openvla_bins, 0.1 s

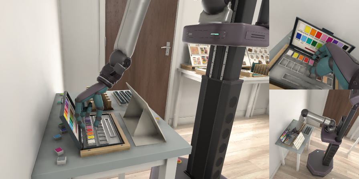R -148 110 550, 3 100 3, -95 3 -32, 15, tips 15 25 124, 15 67 125, 7 44 74, -10 40 66, -22 39 59. Base. Camera 300, 5 -96 -28

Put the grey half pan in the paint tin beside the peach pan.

129 124 126 129 128 128 39 128 128 128 128 128 128 128 128 128 128 128 128 128 128 128 128 128 128
